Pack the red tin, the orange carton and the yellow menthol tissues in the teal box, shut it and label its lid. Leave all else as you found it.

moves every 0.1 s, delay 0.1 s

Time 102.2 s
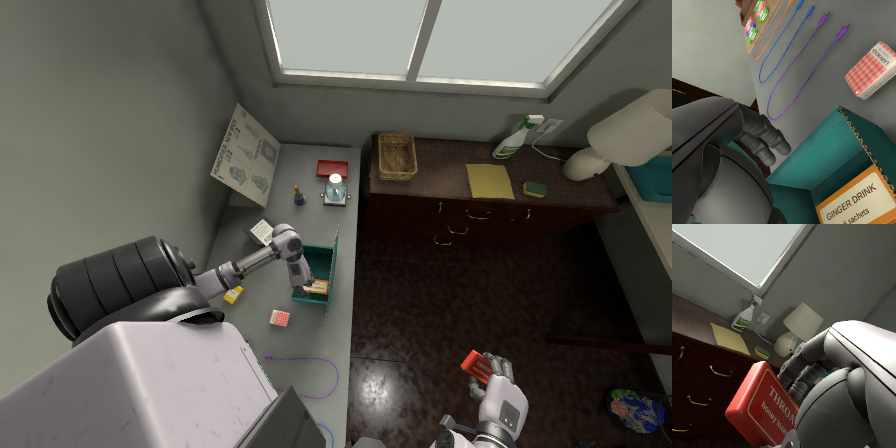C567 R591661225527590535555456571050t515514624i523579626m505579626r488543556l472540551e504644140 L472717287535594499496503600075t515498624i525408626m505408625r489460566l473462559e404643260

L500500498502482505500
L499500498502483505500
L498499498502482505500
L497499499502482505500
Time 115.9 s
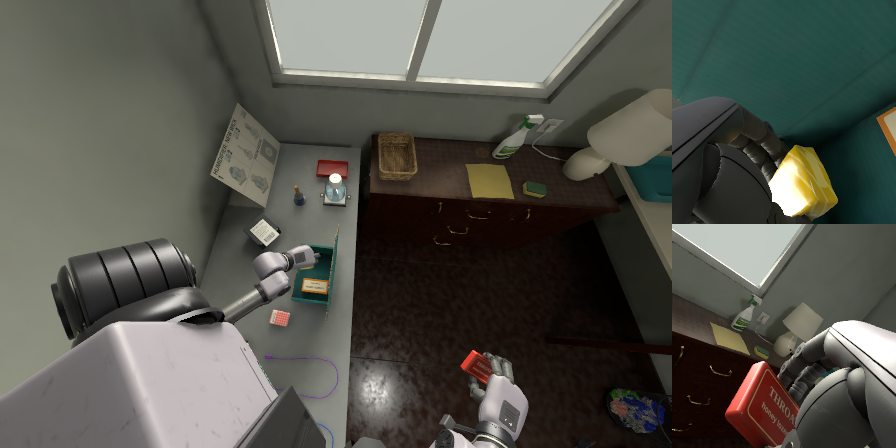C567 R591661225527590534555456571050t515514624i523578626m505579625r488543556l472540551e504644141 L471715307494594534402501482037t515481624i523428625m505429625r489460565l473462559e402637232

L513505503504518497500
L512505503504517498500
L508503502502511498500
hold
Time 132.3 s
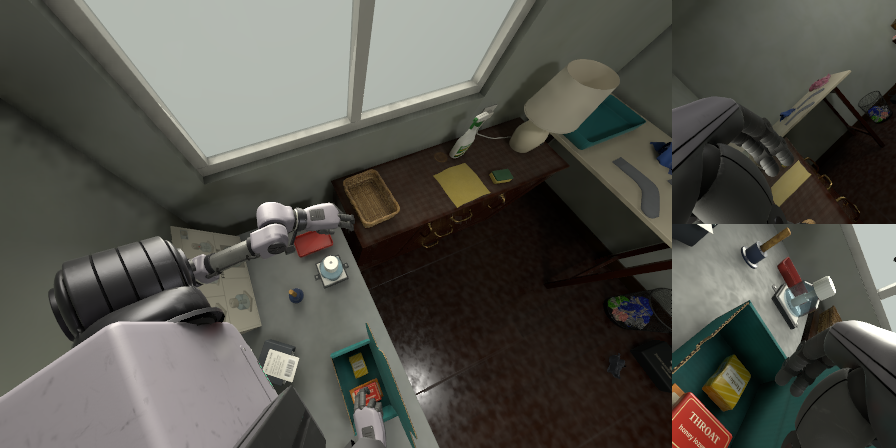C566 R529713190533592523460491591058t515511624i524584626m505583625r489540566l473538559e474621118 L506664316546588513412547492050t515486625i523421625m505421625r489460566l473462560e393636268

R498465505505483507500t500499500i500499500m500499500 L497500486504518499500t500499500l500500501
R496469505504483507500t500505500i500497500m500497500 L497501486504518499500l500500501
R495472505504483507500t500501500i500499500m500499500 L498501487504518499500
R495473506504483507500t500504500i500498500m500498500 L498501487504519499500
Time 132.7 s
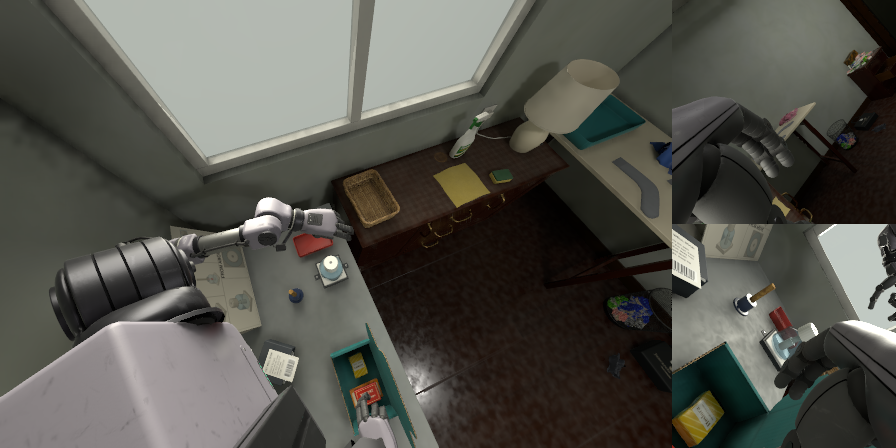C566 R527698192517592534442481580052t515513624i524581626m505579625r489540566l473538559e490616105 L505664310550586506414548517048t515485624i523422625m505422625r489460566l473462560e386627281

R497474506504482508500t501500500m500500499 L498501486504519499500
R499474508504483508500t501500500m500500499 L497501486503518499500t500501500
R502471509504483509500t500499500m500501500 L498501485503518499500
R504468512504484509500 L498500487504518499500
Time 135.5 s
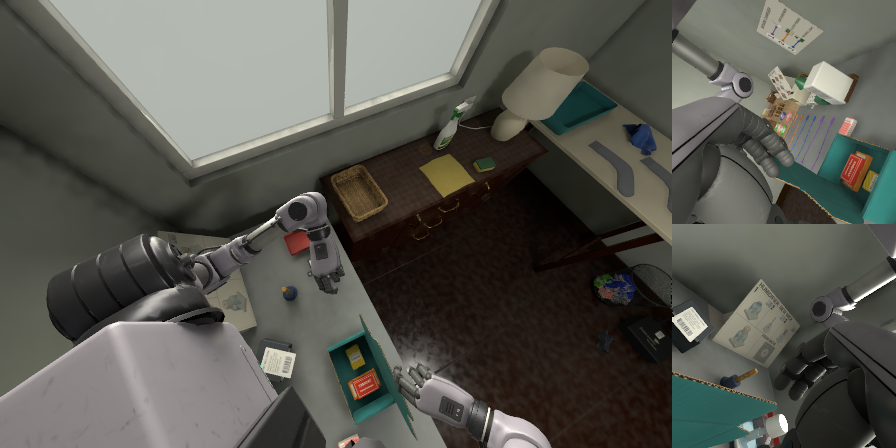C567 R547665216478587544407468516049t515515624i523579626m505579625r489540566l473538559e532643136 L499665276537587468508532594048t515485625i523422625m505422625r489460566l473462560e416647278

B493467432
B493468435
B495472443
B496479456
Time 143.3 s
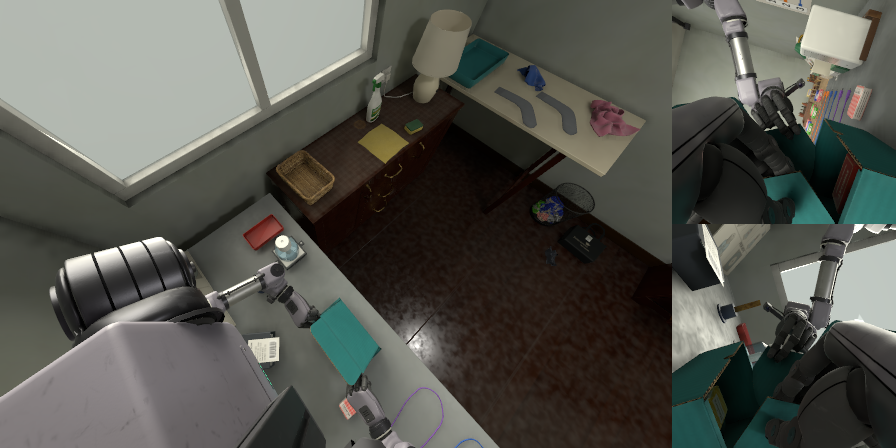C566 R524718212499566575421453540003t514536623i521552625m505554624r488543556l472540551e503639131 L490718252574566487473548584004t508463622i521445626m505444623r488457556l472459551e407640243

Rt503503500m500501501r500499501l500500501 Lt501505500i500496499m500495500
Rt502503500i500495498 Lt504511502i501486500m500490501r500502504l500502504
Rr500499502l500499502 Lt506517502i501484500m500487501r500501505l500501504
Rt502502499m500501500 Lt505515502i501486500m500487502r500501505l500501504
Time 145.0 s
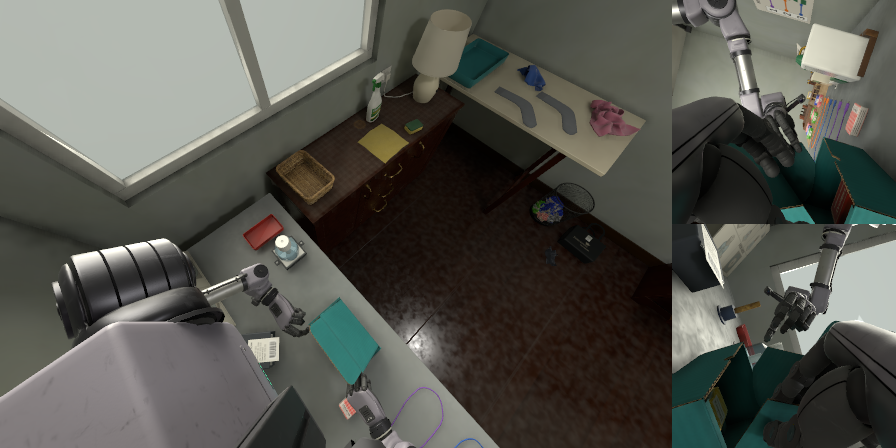C566 R524718212498566575421453539005t515534624i521553626m505556624r488541560l473539555e503640132 L476713250574566488472547584048t514485624i523422625m505422625r489460566l473462559e396633244

L488485510491501506500t501494500i500505500m500504500
L500490505487501508500i500505500m500504500
L505492502486502510500t500498500i500501500m500501500
L506493502484502511500t500496500i500502500m500501500r500500498l500500499
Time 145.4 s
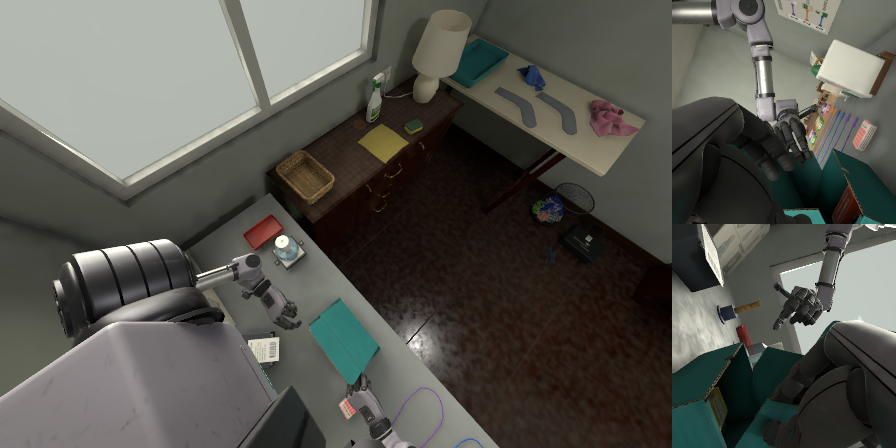C566 R524718212498566575421453539005t515534624i521553626m505556624r488541560l473539555e503640132 L471708253568570478468555577038t515480624i523427625m505426625r489460566l473462559e388628252

L507493502484502511500t500499500i500501500m500502500r500500501l500500501
L507493502484502511500t500497500i500503500r500500499l500500499
L507493502484502511500t500501500i500499500r500500501l500500501
L507493503484502511500i500499500
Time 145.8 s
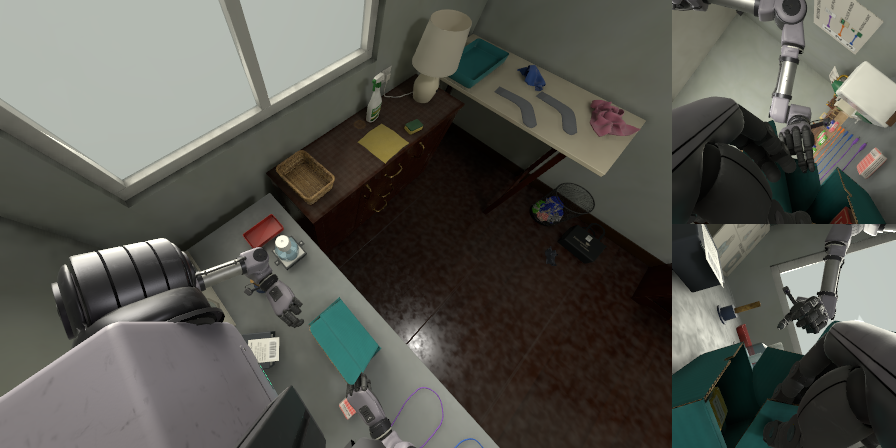C566 R524718212498566575421453539005t515534624i521553626m505556624r488541560l473539555e503640132 L474705253556572459461566564034t515477624i523429625m505428625r489460565l473462559e392631255

L507494502484502511500
L507494502485502511500
L507494502485502510500
L507494502484502511500
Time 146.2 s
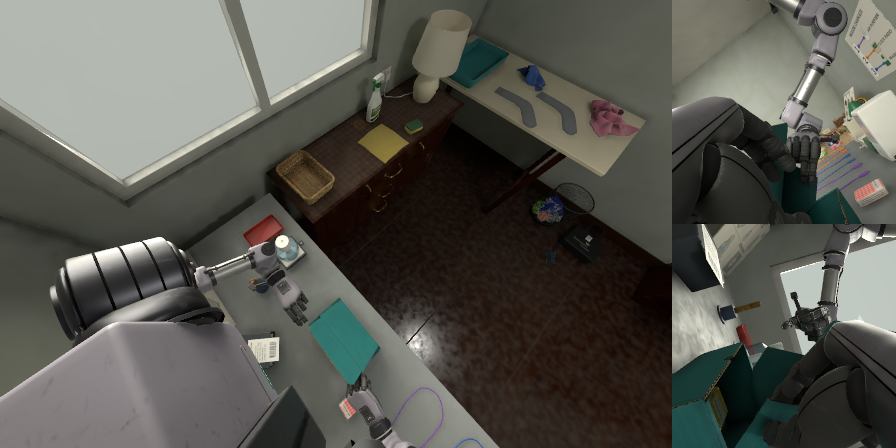C566 R524718212498566575421453539005t515534624i521553626m505556624r488541560l473539555e503640132 L476702253544569442452572549036t515479624i523427625m505428625r489460566l473462560e397635257

L507494502484502511500
L507494502484502511500
L506495502485502511500
L506495501485502511500
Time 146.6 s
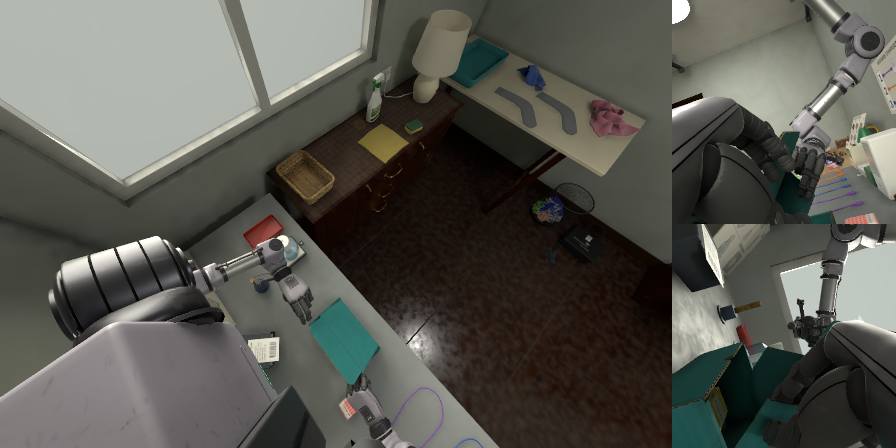C566 R524718212498566575421453539005t515534624i521553626m505556624r488541560l473539555e503640132 L478699254532559426442574533036t515479624i523427625m505428625r489460566l473462560e403639260

L506494501485502510500
L507495501484502511500
L507495501484502511500
L506495501484502511500
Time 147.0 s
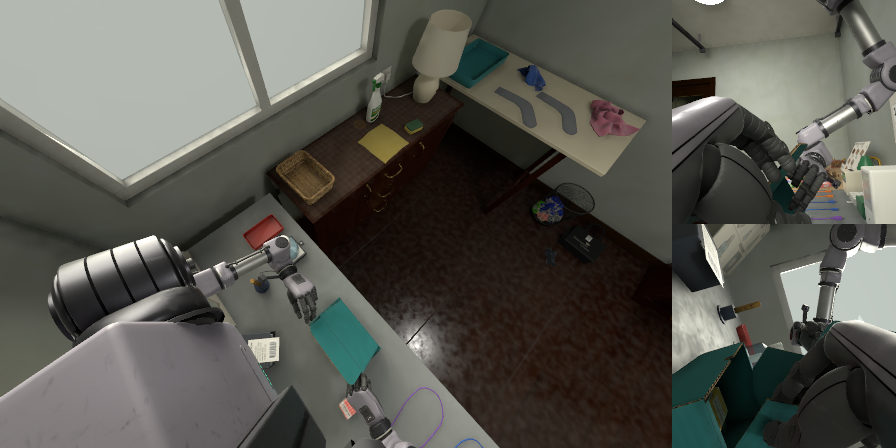C566 R524718212498566575421453539005t515534624i521553626m505556624r488541560l473539555e503640132 L481696254522545413431570519036t515479624i523427625m505428625r489460566l473462560e409642261

L506495502484502511500
L505496501488501508500
hold
hold
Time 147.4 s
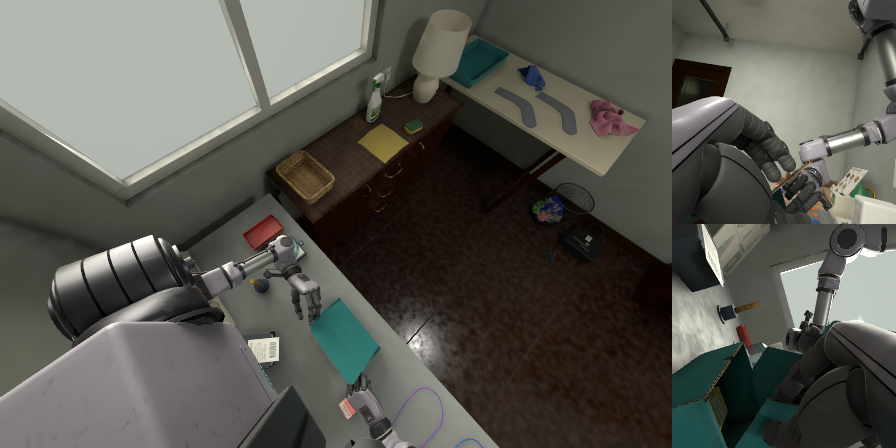C566 R524718212498566575421453539005t515534624i521553626m505556624r488541560l473539555e503640132 L483694254515529405423563507036t515479624i523427625m505428625r489460566l473462560e414645262

hold
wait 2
L499500501500500501500
hold
hold
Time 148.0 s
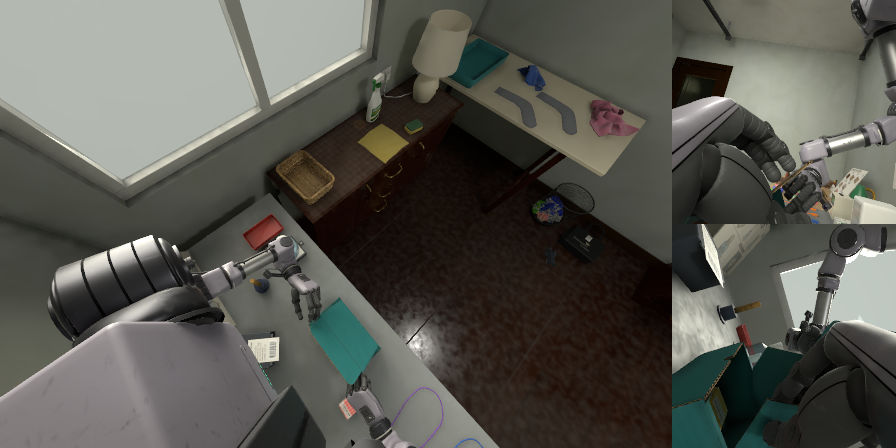C566 R524718212498566575421453539005t515534624i521553626m505556624r488541560l473539555e503640132 L482694254515529405422563507036t515479624i523427625m505428625r489460566l473462560e414645262

hold
L508500491
L515501483
L517502480
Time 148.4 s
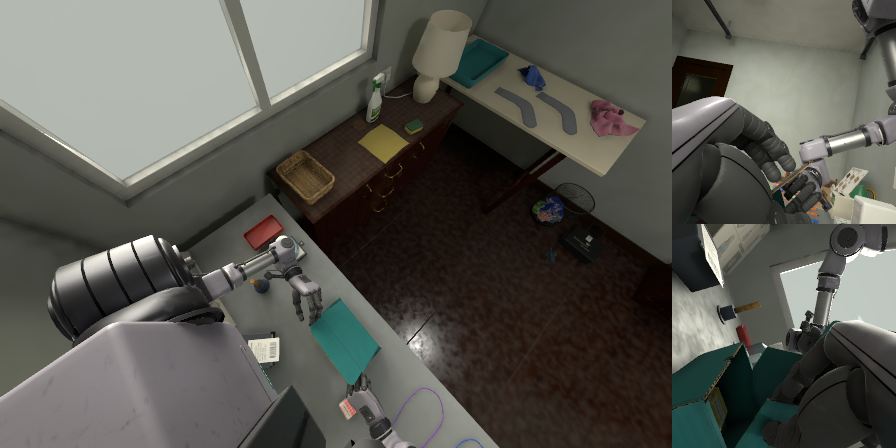C566 R524718212498566575421453539005t515534624i521553626m505556624r488541560l473539555e503640132 L485694252515529406422563507036t515479624i523427625m505428625r489460566l473462560e414645261

L512502484500501500500
L505503489
Rt501502499i500497499 L500504492
Rt500501500i500499500 L497504496
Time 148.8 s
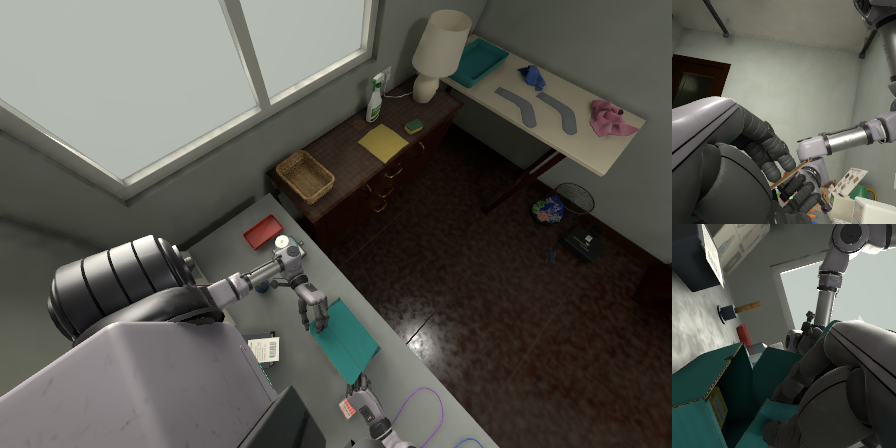C566 R524718212498566575421453539005t515534624i521553626m505556624r488541560l473539555e503640132 L489695246514529405423563507036t515479624i523427625m505428625r489460566l473462560e418647255

Rt500499500i500501500
Rm500501500 Li500501500m500500501
Rt500499500i500501500m500502500
Rt500499500i500502500m500502500
Rt500497500i500503500m500504500
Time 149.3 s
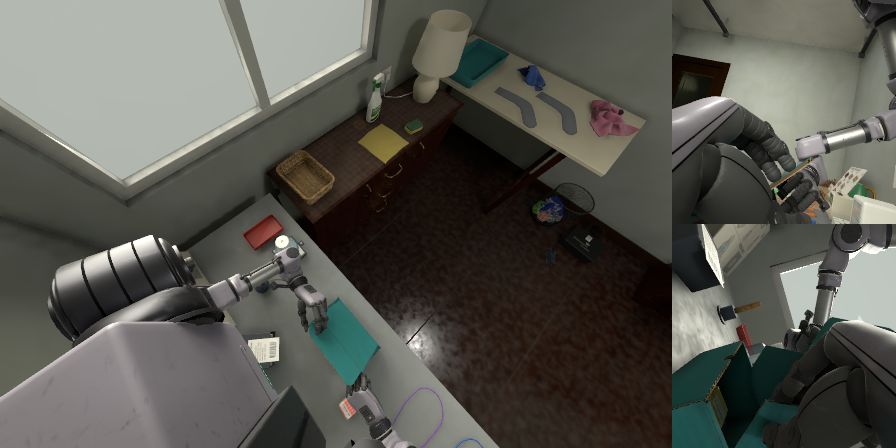C566 R524718212498566575421453539008t514532625i521554626m505556624r488541560l473539555e503640132 L488696245514529405423563507036t515479624i523427625m505427626r489460566l473462560e419647254

Rt500493500i501508500m500507501r500499502l500500501
Rt501489500i501514500m500510501r500499504l500499503
Rt501488500i501515500m500511501r500499504l500499504
Rt500490499i501513499m500512500r500500503
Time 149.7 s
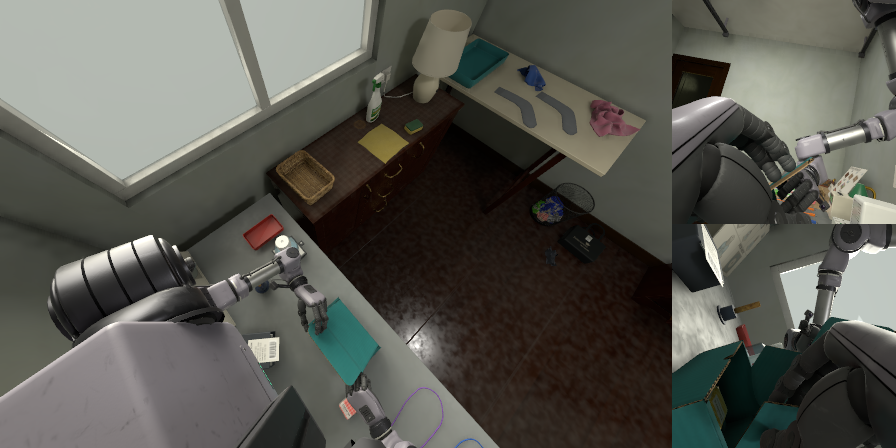C566 R524718212498566575421453539023t515525625i522562626m505564625r489541562l473538556e503640132 L488696245514529405423563507036t515479624i523427625m505427626r489460566l473462560e419647254

Rt500492500i501511500m500511500r500500502 Lm500501499
Rt500496500m500507500l500500501
Rt500499500m500503500r500500501
Rt500501500
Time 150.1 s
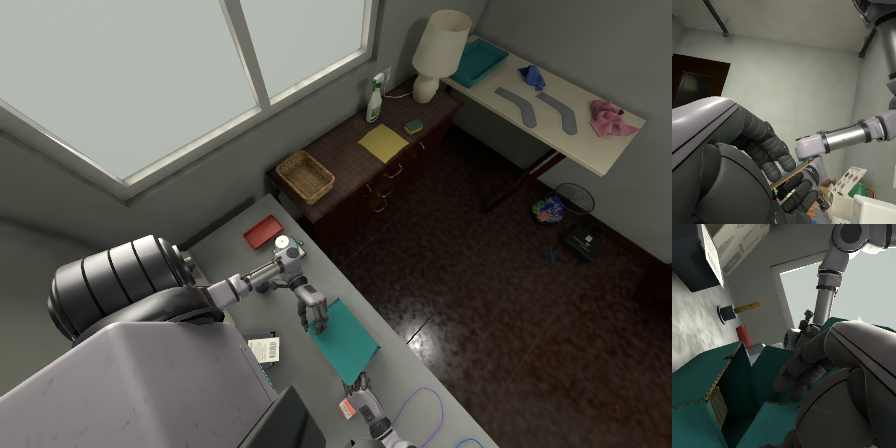C566 R524718212498566575421453539049t515514624i523578626m505578625r489540565l473538559e503640132 L488696245514529405423563507036t515479624i523427625m505427625r489460566l473462560e419647254

hold
R499500498
R493500489500499500500
R488498479
R493492469500499500500
R503484465t500499500i500501500m500501500
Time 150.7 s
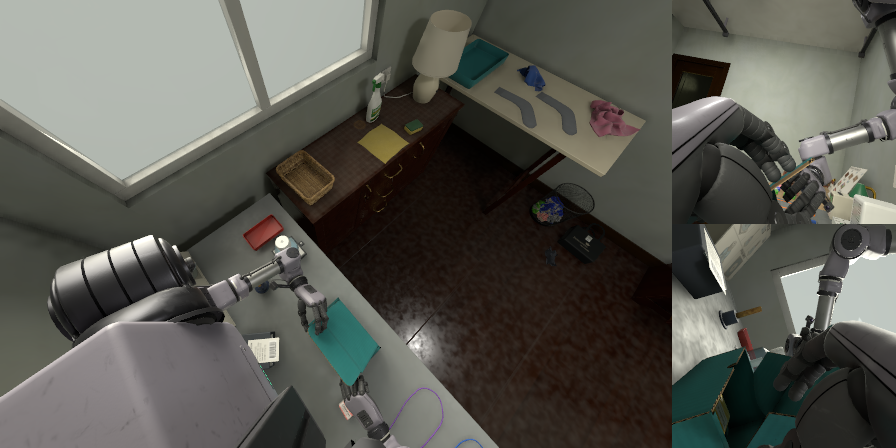C566 R522718208497566575421453538049t515515624i523578626m505578625r489540566l473538559e503638129 L488696245514529405423563507036t515479624i523428625m505428625r489460566l473462560e419647254

R510480463500500501500t500495500i500505500m500505500
R512481467499502502500t500492500i501508500m500508500
R513488481497505506500t500490500i501510500m500510500
R513496495495509510500t500491500i501509500m500509500 L500501499501500499500m500500501
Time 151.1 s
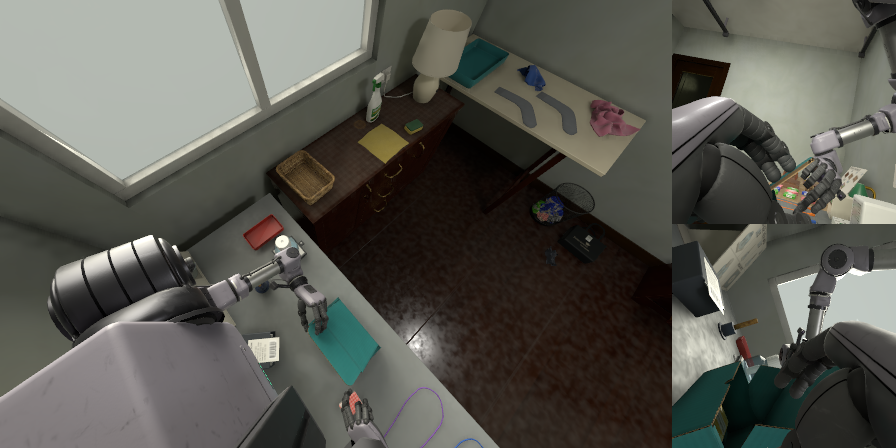C566 R525711194497566575422452539058t515511624i524583626m505583625r489540566l473538559e510628114 L488696245514529405423563507036t515479624i523428625m505428625r489460566l473462560e419647254

R512501505494512512500t500494500 L496506497504500495500
R511502505493512513500 L492512493507500491500
R510503505493512514500 L489515491509500489500
R510503505493512514500 L489516491510500488500
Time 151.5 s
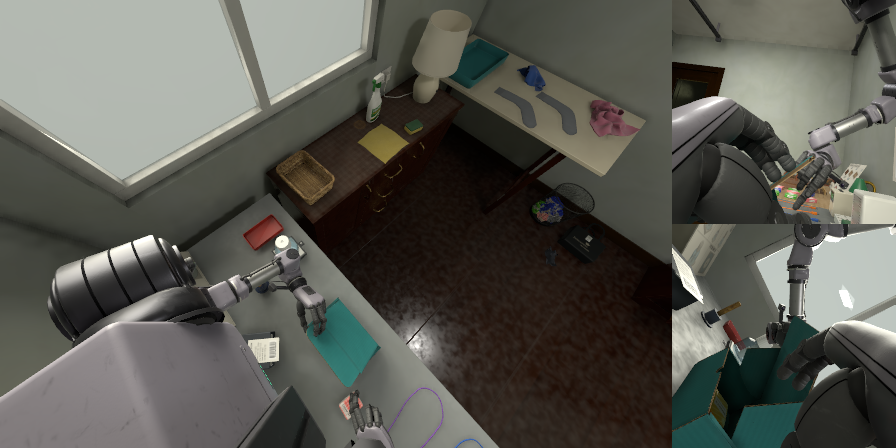C566 R530710193496572569437445554075t515502624i525592626m505592625r489540566l473538559e512627112 L487698243516533407427567511036t515479624i523427626m505427626r489460566l473462560e419647254

R508503505493512513500 L490516492510500488500
R507503505493512513500 L491517492511500488500m500501499
R507503505494512513500 L492518493511500489500
R506503505494512513500 L492518494510500490500
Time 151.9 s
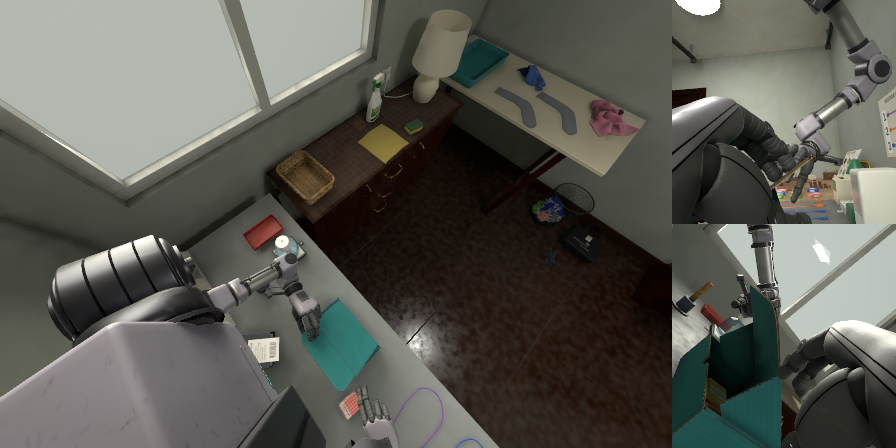C566 R533712195493578562459441570076t515501624i525592626m505592625r489540566l473538559e512627113 L483705240523543413439577521037t515479624i523427626m505427626r489460566l473462560e419647252

R505503505494512514500 L493518495509501489500i500502499
R504504505494512514500 L493518495509501489500m500501500
R504504505495512513500 L495519495510500489500
R502504506495512513500 L495519495510500490500i500503500
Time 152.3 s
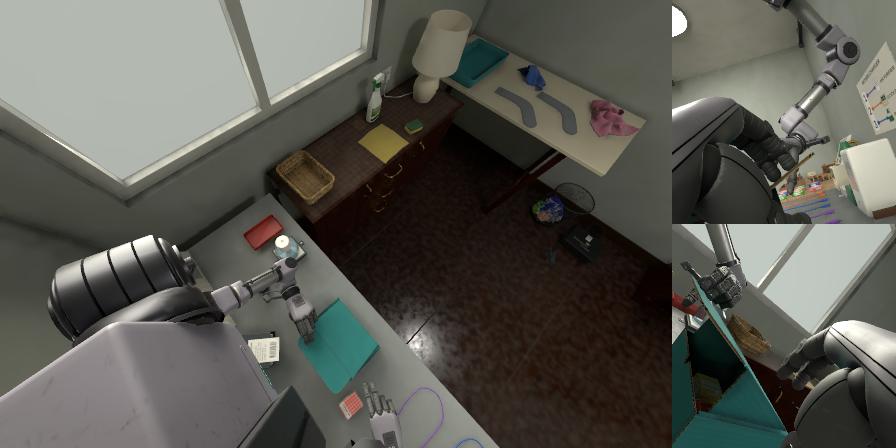C566 R535713197487582556484442580076t515501624i525592626m505592625r489540566l473538559e511628114 L480713238530550419452582532037t515479624i523427625m505427625r489460566l473462560e421648252

R501503506494512513500 L495519496509500490500
R502503507494512513500 L496518497509500490500
R502503508494513513500 L497512498506500494500
R502502509494513513500
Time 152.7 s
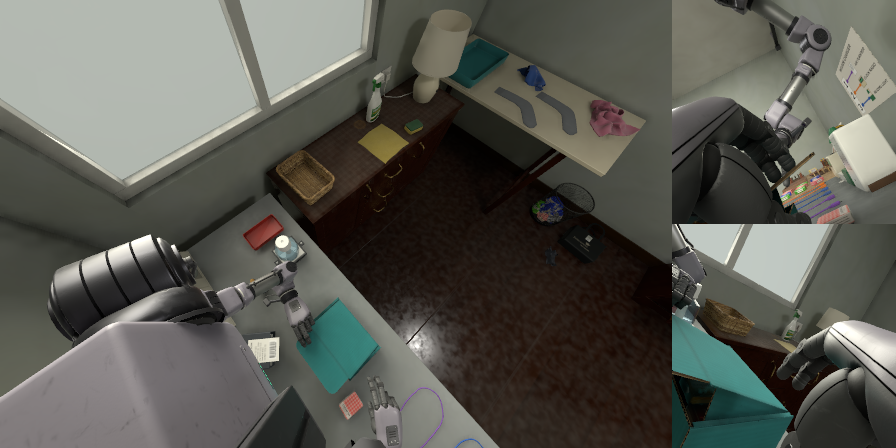C566 R536715200480583552508449585076t515501624i525592626m505592625r489540566l473538559e508629115 L479721236539555426464583543036t515479624i523427625m505428625r489460566l473462560e424649253

R502502509494513513500
R502502509494513513500
R502502509495513513500
R502502509495513513500
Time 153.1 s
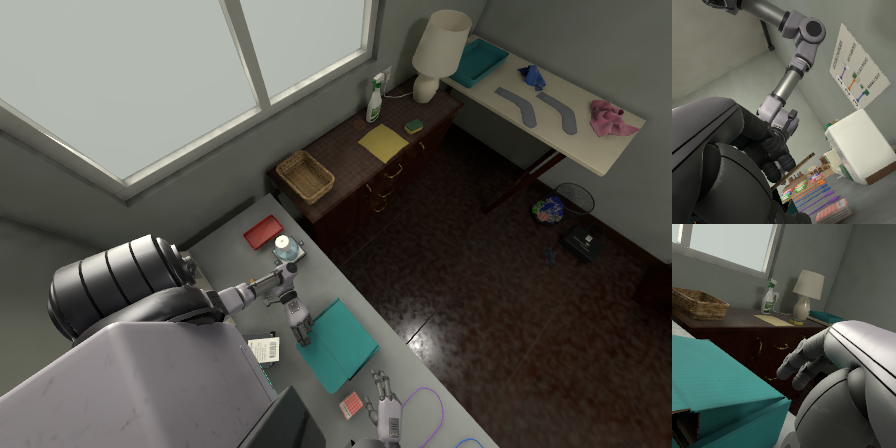C566 R537716203474583549533460586076t515501624i525592626m505592625r489540566l473538559e502630118 L478722236540556427465582545036t515479624i523427625m505428625r489460566l473462560e425649253

R503503509495513513500
R502503509495513513500 Li500503500
R502504509495513513500
R500506508495512513500
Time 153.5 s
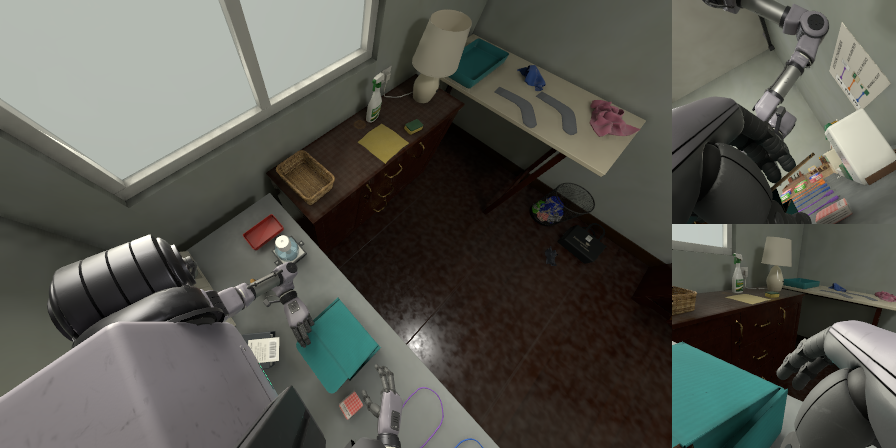C566 R537717207467581548555475580076t515501624i525592626m505592625r489540566l473538559e496632123 L478722236540556427465582545036t515479624i523428625m505428625r489460566l473462560e425649253

R499507507495512514500 Lm500499500
R498508506495512514500
R496509506495512514500 Li500502499
R495510506495511513500
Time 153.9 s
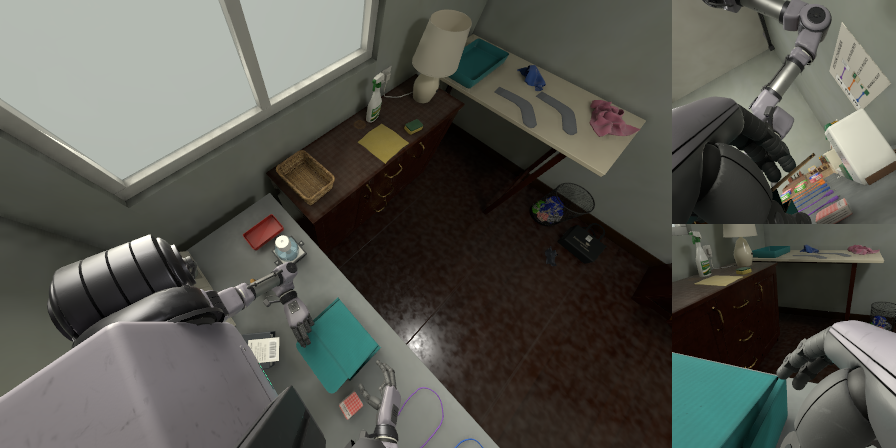C566 R537720210460577549571493570076t515501624i525592626m505592625r489540566l473538559e490634130 L478722236540556427465582545036t515479624i523428626m505427625r489460566l473462560e425649253

R496506504496507508500
R499502502498503503500
R500500500
hold
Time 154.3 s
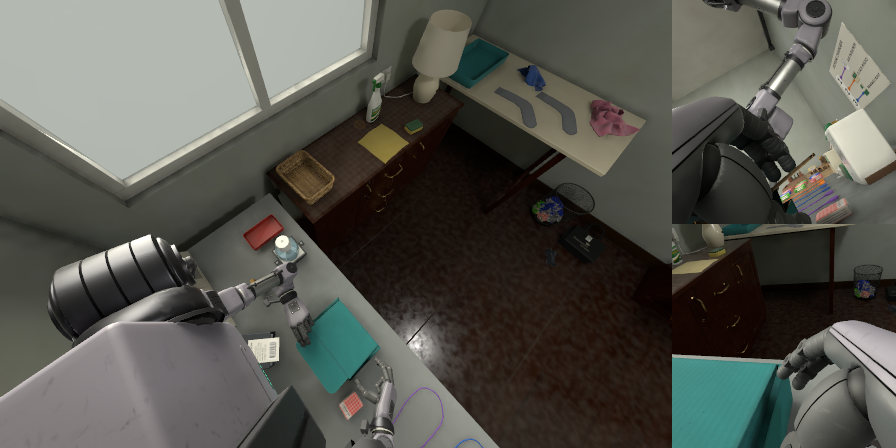C566 R535722212455575549579506562076t515501624i525592626m505592625r489540566l473538559e486635135 L478722236539556427465582545036t515479624i523428625m505427625r489460566l473462560e425649252

R499502500 Lt500498500i500499500m500502500
R496508504500499500500 Lt500495500m500505500
R493515508500497500500 Lm500505500
R494518507 Lt500495500i500499500m500501500
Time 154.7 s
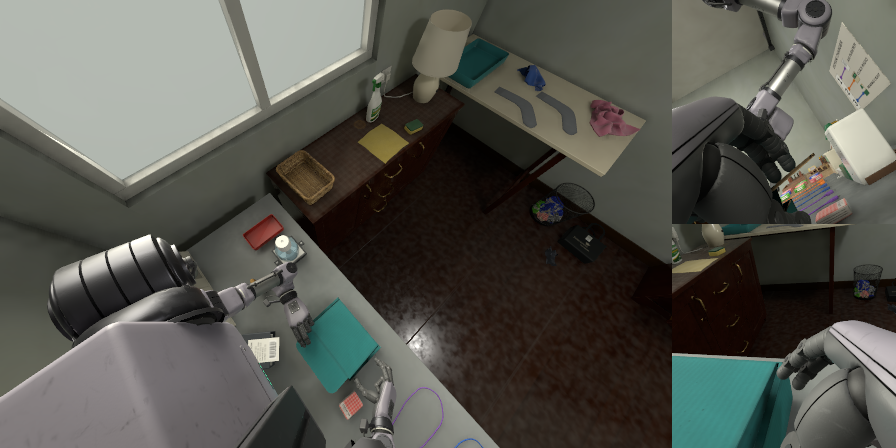C566 R535723212455575549578506562076t515501624i525592626m505592625r489540566l473538559e486636136 L478722236539556427465582545033t515477624i523427625m505429625r489460566l473462560e425649253

R498517503 Lt500496500
R500510500 Lt500496500m500500499
Ri500501499 Lt500496500
Rt499503500i500502499 Lt500496500i500499500
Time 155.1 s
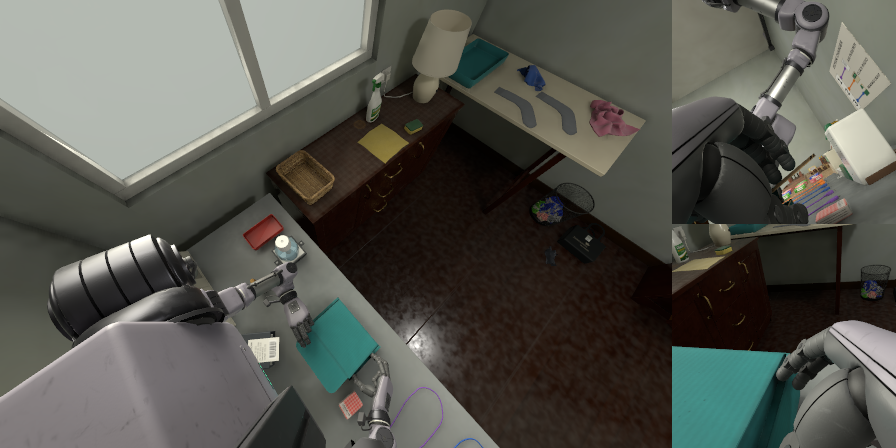C566 R534728214454574549577505564078t516499624i524590626m505592625r489540566l473538559e488638139 L478722236540556427465582545028t515471624i523426625m505430625r489460566l473462560e425649253

Rt498504500i500503499 Lt500496500
Ri500503500 Lt500496500m500499500
Rt497505501 Lt500496500
Rt497505501 Lt500496500i500499500
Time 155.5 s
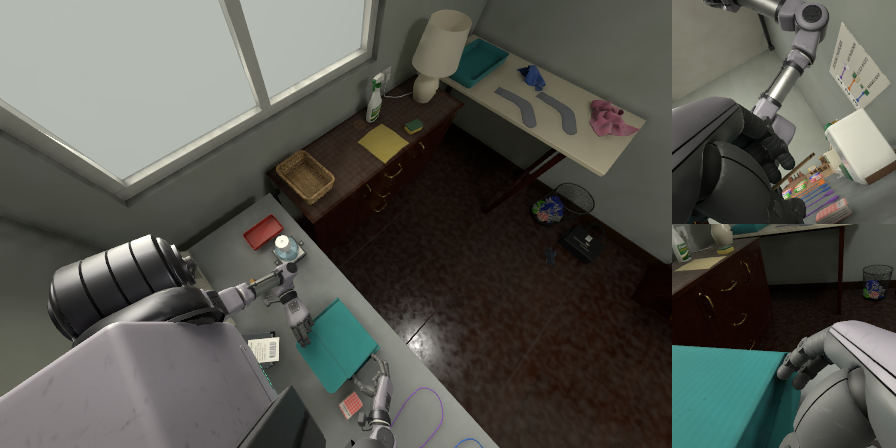C566 R533728214454574549576505565078t517499624i525591625m505592625r489540566l473538559e489638139 L478722236540556427465582545024t515466624i523426625m505429625r489460566l473462560e425649253

Rt497506501 Lt500496500
Rt496506501i500503501 Lt500496500
Rt496507500 L500498500501500499500t499496500
R498508499i500504500 L499488500504499496500t499496500i500499500
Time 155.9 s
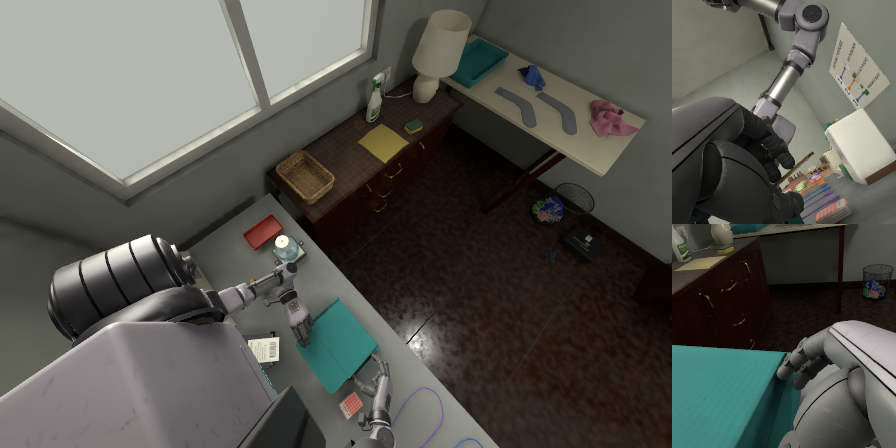C566 R533728214454574549576505565077t516499624i525591625m505592625r489540566l473538559e489638138 L478722236540556427465582545020t516461625i523425625m505428625r489460566l473462560e425649253

Rt498504500i500503500 L499479500506498492500t500499499i500501500m500501500
Rt499507501i500499500m500497500r500500499l500500499 L499480501509498489500t501493497i500505500m500505499r500500499l500500499
Rt499510501i500496500m500496500r500500497l500500497 L502487502511499487500t501493497m500505499r500500497l500500497
R498508500t499508501i500497500m500497500 L503492503512500486500t501493497i500504499m500504499
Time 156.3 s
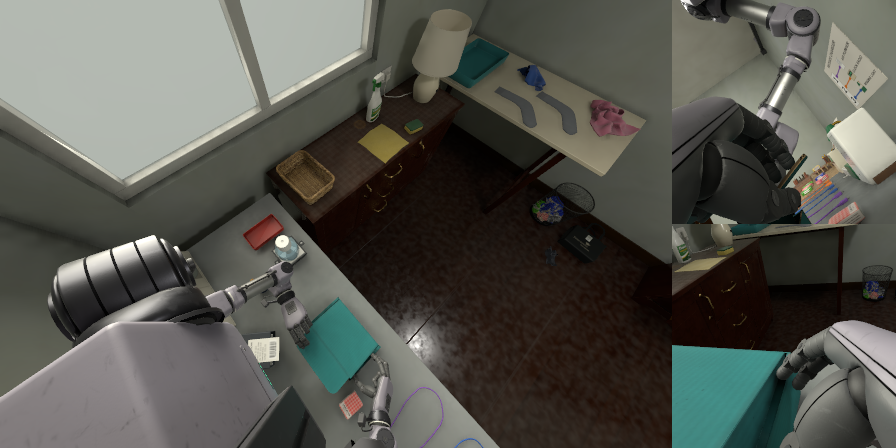C566 R533728214454574549576505564076t516500624i525591626m505591625r489540566l473538559e489638138 L479716236546558433472581552014t515457623i523426625m505430625r489460566l473462560e417646248

Rt499507501i500498500m500500499r500500497l500500498 L504494504512500486500i500505499r500500497l500500498
Rt499506500i500499500m500502500r500500497l500500498 L505494505513500486500t500493497i500507499m500502499r500500497l500500498
Rt499504500r500501498l500501498 L506494506513500486500t499492497l500500498
Rl500501500 L507494507513500485500t498491497i499508499m500502500r500499498l500500498
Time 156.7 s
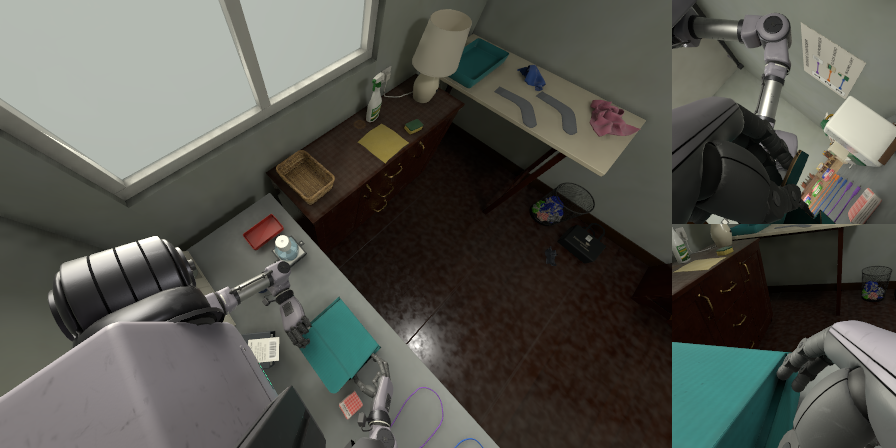C566 R534728214454574549577504564075t517501625i525591625m505590625r489540561l473538556e489638138 L480713238558559443487575565011t517456623i523425625m505434624r489460562l473462556e413644246

Rt498502500i500499500m500501500r500500501l500500501 L508494508513500485500t498490496i499509499m500502500r500499498l500499498
Rt499499500i500501500m500501500r500499505l500499504 L509495508513499486500t498489496i499510499r500499498
Rt499498500m500502500r500499505l500499504 L510495509514499486500t498488495i499511498m500502499r500499498l500499498
Rt500498500i500500501 L512496510514500486500
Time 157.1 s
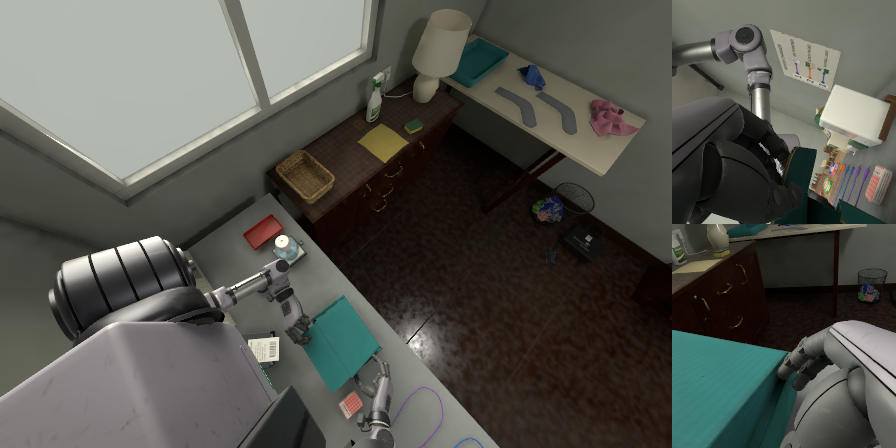C566 R534728213456574550578503563074t515503624i525592625m505591625r489540562l473538557e489638138 L483711241569555453501564577009t517455623i523424625m505436623r488459559l473461554e410642246

L514496512514500486500t498488494i499513497m500502499r500499498l500499499
Ri500495502 L517497513514499486500t498487494i499514498l500499499
Ri499492502 L516497513513499487500
Ri499489502 L512499508509499492500
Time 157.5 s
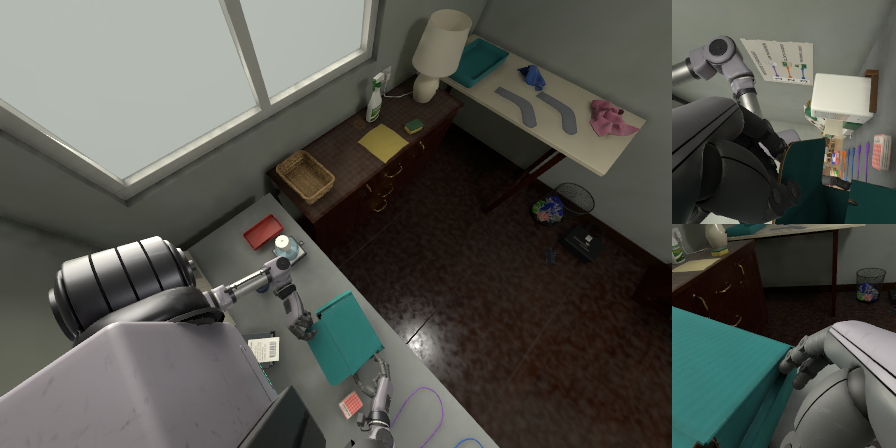C566 R534729213456575550578504563080t515502624i525600624m505593625r489540566l473538560e489638138 L488708246579548463513547587006t518452622i523424625m505438622r488457557l472460552e410642247

Ri499486502 Lt497490496r500500499l500500499
Ri499485502 L504501500502499499500
R495503502499498502500i498483502 L503501500501499500500
Ri498482502 L501500498496499505500
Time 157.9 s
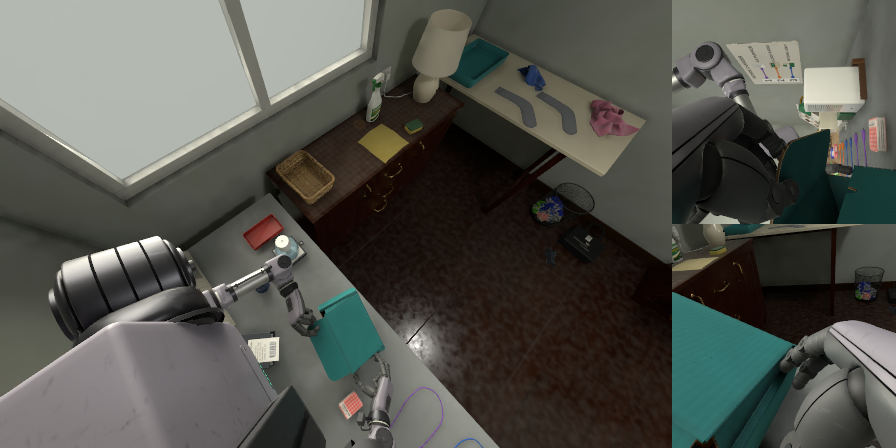C566 R534729213456575550578504562080t515501624i525600624m505593625r489540566l473538560e488638139 L490708248583545466516540590005t517452622i523424625m505439622r488457556l472460551e410643247

Ri498481501 L499498496492499511500
Ri498481501 L497497495489499514500
Ri498482501 L496497495488499515500t498490495i499514497m500502500
Ri499485501 L496497495488500515500
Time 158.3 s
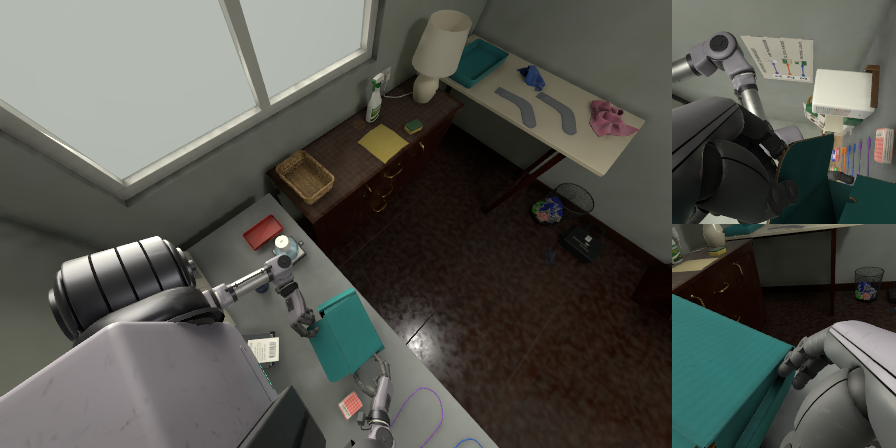C566 R534729214456575550578504562076t515501624i525593625m505593625r489540566l473538560e488638139 L490707247577550461510551586004t516452622i523426625m505439622r488457556l472460551e410643247

L495496496488500515500t499492497i500510498m500501500
Ri499492500 L496495496488500514500t500497499i500502500
Ri499495500 L496495497487500514500t501500500i500498500m500500499
Ri500498500 L497495498487500514500t501501500i500497500m500499499
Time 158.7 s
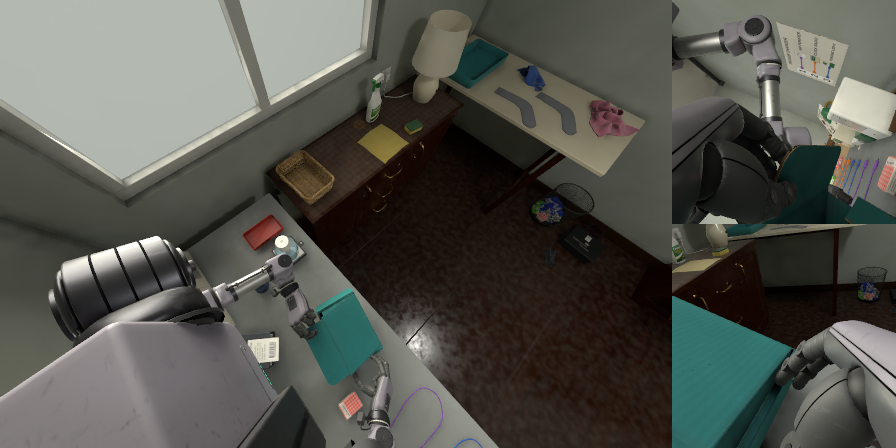C566 R534729214456574550578504563072t515501624i524584626m505593625r489540566l473538560e488638139 L488705245566557452497566575004t515452622i523428625m505439623r488457556l472460551e410643247

Ri500499500 L497495499488500514500t500501500
Ri500501500 L497495500488500514500t500501500i500498500m500498500
Ri500502500 L498495501488500513500t500503500i500496500m500497501
Ri500503501 L495496505491500510500t500511501i501493500m500492502r500501503l500501502
